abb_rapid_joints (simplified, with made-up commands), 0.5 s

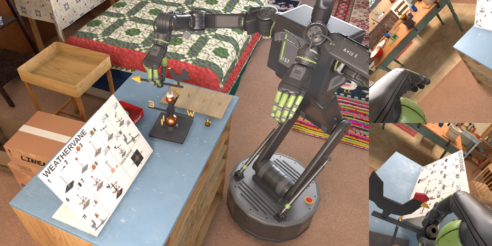R joints 70 57 -50 94 79 -75 10, 548 -281 283, -2 10 -99, 92 39 3, 17, tips 16 29 124, 23 59 125, 6 63 125, -10 43 56, -22 42 51. L joints 125 49 -88 129 89 -102 94, 383 178 390, 0 0 -100, -95 -31 0, 96, tips 15 12 123, 21 -106 124, 4 -106 125, -13 -107 122, -28 -104 102. Torso joints 429. Base. Camera 1077 639 1059, -42 -59 -69, -81 58 -1
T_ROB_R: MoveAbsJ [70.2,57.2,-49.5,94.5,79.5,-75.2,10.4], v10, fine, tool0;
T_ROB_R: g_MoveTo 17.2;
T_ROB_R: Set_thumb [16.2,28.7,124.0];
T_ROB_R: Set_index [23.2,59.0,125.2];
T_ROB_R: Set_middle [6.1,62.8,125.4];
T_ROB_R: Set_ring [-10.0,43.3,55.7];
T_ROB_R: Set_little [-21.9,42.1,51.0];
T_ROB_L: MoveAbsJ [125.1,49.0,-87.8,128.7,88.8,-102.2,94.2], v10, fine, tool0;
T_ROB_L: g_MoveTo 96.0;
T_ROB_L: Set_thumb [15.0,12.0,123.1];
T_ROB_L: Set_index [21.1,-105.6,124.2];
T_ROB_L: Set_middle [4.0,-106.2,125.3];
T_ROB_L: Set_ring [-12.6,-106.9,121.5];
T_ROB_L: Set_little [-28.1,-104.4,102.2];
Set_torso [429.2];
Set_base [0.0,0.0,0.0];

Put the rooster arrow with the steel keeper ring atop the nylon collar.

T_ROB_R: MoveAbsJ [69.9,59.8,-47.8,95.5,84.3,-76.8,4.8], v50, fine, tool0;
T_ROB_R: g_MoveTo 2.5;
T_ROB_R: Set_thumb [17.0,49.4,117.4];
T_ROB_R: Set_index [22.2,50.0,122.2];
T_ROB_R: Set_middle [5.8,52.3,120.9];
T_ROB_R: Set_ring [-10.1,43.6,55.4];
T_ROB_R: Set_little [-21.3,41.3,51.3];
T_ROB_L: MoveAbsJ [125.1,49.0,-87.9,128.6,88.7,-102.2,94.2], v10, fine, tool0;
Set_base [0.1,0.1,0.0];
